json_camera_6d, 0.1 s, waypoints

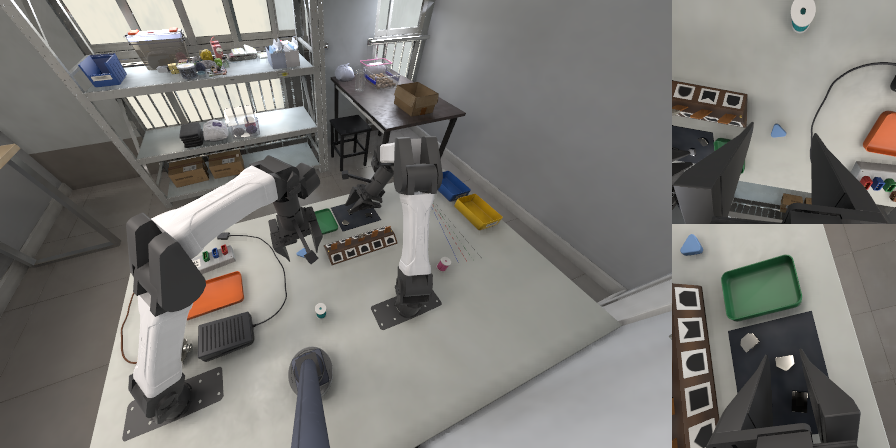R 51 -64 853, -48 68 54, -32 -72 62, 39. L -93 82 618, 4 61 79, -94 28 -16, 75. Camera 641, 0 -65 -76
{"right": {"position": [0.051, -0.064, 0.853], "rotation": [-0.814, -0.123, -0.568, -0.321, -0.718, 0.617], "gripper": 0.039}, "left": {"position": [-0.093, 0.082, 0.618], "rotation": [0.324, 0.743, -0.586, -0.945, 0.283, -0.164], "gripper": 0.075}}

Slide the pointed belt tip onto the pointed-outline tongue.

{"right": {"position": [0.052, -0.055, 0.861], "rotation": [-0.814, -0.123, -0.568, -0.322, -0.718, 0.617], "gripper": 0.039}, "left": {"position": [-0.092, 0.082, 0.618], "rotation": [0.324, 0.743, -0.586, -0.945, 0.283, -0.164], "gripper": 0.075}}
